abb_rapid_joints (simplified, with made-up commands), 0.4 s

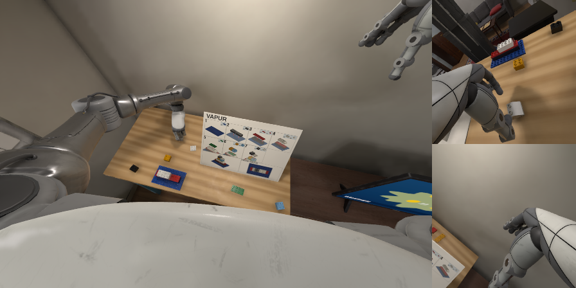R joints 50 80 -5 142 85 -104 66, 510 -320 574, -1 -1 -100, 100 0 -1, 104, tips 9 -10 133, 25 112 135, 7 113 135, -11 113 131. L joints 53 38 -70 71 97 -95 -129, 581 259 52, -1 1 -100, 98 19 -1, 28, tips 15 -20 122, 17 -81 123, 7 -47 80, -11 -43 71. Torso joints 803. Base. Head 6 60. Camera 152 5 764, 47 5 -88, 10 -100 0
T_ROB_R: MoveAbsJ [49.8,80.1,-5.3,141.7,85.5,-104.1,65.7], v10, fine, tool0;
T_ROB_R: g_MoveTo 103.7;
T_ROB_R: Set_thumb [8.8,-10.0,133.1];
T_ROB_R: Set_index [24.9,112.3,134.9];
T_ROB_R: Set_middle [6.5,112.7,135.3];
T_ROB_R: Set_ring [-11.4,113.1,131.3];
T_ROB_L: MoveAbsJ [53.5,38.3,-69.7,71.2,97.3,-94.6,-129.0], v10, fine, tool0;
T_ROB_L: g_MoveTo 28.1;
T_ROB_L: Set_thumb [14.7,-20.1,122.1];
T_ROB_L: Set_index [16.8,-81.4,123.0];
T_ROB_L: Set_middle [7.0,-47.4,80.1];
T_ROB_L: Set_ring [-10.7,-43.1,71.3];
Set_torso [802.8];
Set_base [0.0,0.0,0.0];
Set_head [5.6,60.1];

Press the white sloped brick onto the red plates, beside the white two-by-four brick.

T_ROB_R: MoveAbsJ [49.8,80.1,-5.4,141.8,85.4,-104.2,65.7], v10, fine, tool0;
T_ROB_L: MoveAbsJ [52.6,37.5,-69.9,69.9,96.2,-93.6,-130.4], v40, fine, tool0;
T_ROB_L: g_MoveTo 28.4;
T_ROB_L: Set_thumb [14.6,-19.2,122.2];
T_ROB_L: Set_index [16.0,-82.3,123.0];
T_ROB_L: Set_middle [7.0,-47.4,80.2];
T_ROB_L: Set_ring [-10.7,-43.1,71.4];
Set_base [-0.1,0.1,0.0];
